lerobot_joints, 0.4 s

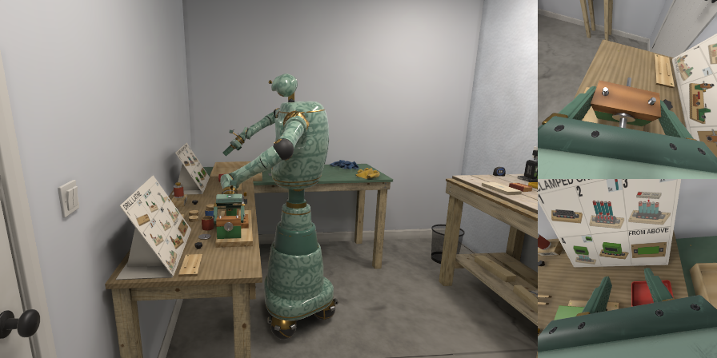R joints 58 93 -82 125 40 -30 -118, 441 -395 202, 75 16 -64, 21 -98 0, 58. L joints 52 71 -82 89 59 -105 -20, 380 636 99, 1 82 -57, 100 -1 0, 100. Torso joints 437. Base. Camera 307 2014 619, -7 -97 -24, -100 7 -1
{"right_j1.pos": 58.2, "right_j2.pos": 93.0, "right_j3.pos": -81.7, "right_j4.pos": 124.7, "right_j5.pos": 40.4, "right_j6.pos": -29.8, "right_j7.pos": -117.5, "right_grip.pos": 52, "left_j1.pos": 51.7, "left_j2.pos": 70.7, "left_j3.pos": -81.9, "left_j4.pos": 88.8, "left_j5.pos": 58.8, "left_j6.pos": -105.2, "left_j7.pos": -20.0, "left_grip.pos": 90, "t1.pos": 436.6, "forward.pos": 0.0, "left.pos": 0.0, "turn_left.pos": 0.0}

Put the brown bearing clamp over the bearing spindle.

{"right_j1.pos": 58.3, "right_j2.pos": 93.0, "right_j3.pos": -81.7, "right_j4.pos": 124.7, "right_j5.pos": 40.4, "right_j6.pos": -29.8, "right_j7.pos": -117.5, "right_grip.pos": 52, "left_j1.pos": 51.6, "left_j2.pos": 70.4, "left_j3.pos": -82.1, "left_j4.pos": 88.6, "left_j5.pos": 58.7, "left_j6.pos": -105.3, "left_j7.pos": -19.8, "left_grip.pos": 100, "t1.pos": 436.5, "forward.pos": 0.1, "left.pos": -0.2, "turn_left.pos": 0.0}
